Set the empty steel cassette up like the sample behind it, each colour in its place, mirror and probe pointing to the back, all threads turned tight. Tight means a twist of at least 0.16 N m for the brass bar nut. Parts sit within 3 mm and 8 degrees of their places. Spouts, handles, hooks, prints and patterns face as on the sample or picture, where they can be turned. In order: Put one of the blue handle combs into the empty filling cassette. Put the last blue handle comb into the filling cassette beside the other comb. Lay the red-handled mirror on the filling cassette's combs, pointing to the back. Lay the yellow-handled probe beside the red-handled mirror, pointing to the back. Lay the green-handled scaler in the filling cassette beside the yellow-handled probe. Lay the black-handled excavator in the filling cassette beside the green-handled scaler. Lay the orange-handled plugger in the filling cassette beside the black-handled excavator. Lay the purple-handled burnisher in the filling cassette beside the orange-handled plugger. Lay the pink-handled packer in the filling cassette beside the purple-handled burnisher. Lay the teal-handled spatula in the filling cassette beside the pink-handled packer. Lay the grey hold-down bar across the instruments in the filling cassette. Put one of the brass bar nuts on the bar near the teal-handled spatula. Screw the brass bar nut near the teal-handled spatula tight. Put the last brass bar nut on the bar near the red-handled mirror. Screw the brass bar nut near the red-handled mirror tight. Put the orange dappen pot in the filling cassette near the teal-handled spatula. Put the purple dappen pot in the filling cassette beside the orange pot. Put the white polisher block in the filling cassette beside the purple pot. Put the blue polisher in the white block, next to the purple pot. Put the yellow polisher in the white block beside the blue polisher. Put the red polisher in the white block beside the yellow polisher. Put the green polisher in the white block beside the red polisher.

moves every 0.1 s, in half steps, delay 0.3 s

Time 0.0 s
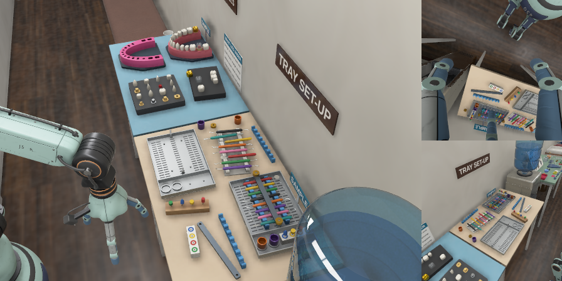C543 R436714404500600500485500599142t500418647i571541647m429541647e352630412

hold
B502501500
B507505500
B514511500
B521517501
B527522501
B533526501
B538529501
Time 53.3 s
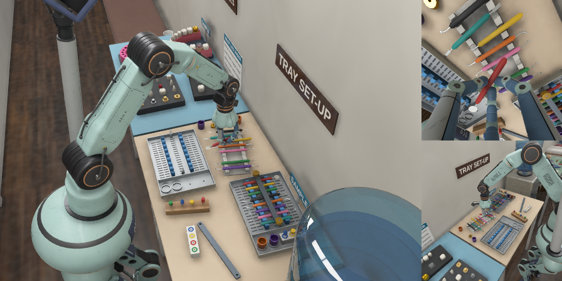C543 R505770546500600499562499422012t500484647i511507647m489507647e454651504

R476494512500464500500
R476494512500464500500
R476494512499462502500
R476496512499462502500
R476496512500464500500
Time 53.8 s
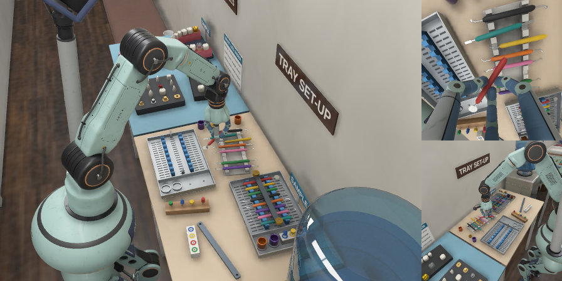C543 R498768550501600499585498448012t500484647i511507647m489507647e450648504

R476496512500464500500
R476496512500462500500
R476498512500462500500
R476498512500464500500
R476498512500464500500
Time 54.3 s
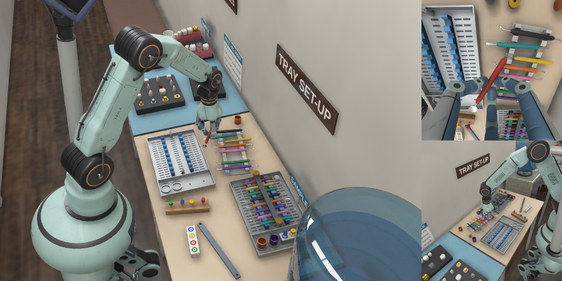C543 R491766553501600499598499481012t500484647i511507647m489507647e446647504

R476498512500462500500
R476498512500464500500
R475498514500464500500
R476500512500464500500
R476500512502462501500
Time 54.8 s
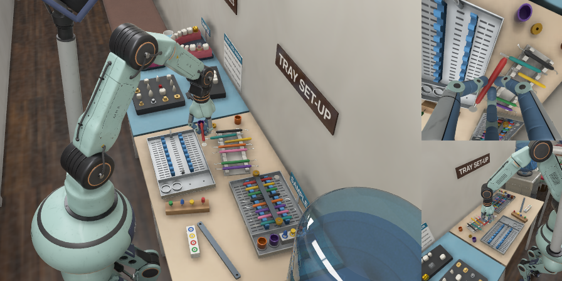C543 R485766556502600499599498516012t500484647i511507647m489507647e443645505

R476500512501462502500
R476502512499464502500
R474502511500464500500
R474502511500464500500
R476502512500462500500
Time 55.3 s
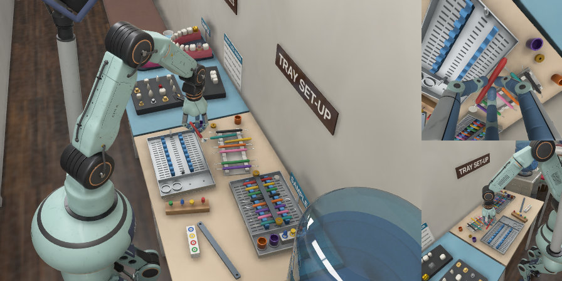C543 R478766559501600500587499549012t500484647i511507647m489507647e441644506

R476504512500462500500
R476504512500462500500
R476502512500464500500
R476504512500464500500
R476504512500462500500
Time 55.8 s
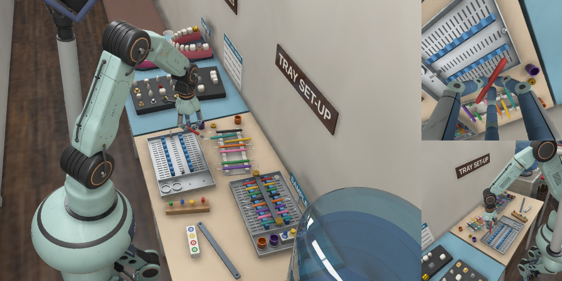C543 R471767562501600501564498577012t500484647i511507647m489507647e438644507

R476506512500462500500
R476506512500464500500
R476508512500464500500
R476508512500462500500
R476508512500464500500
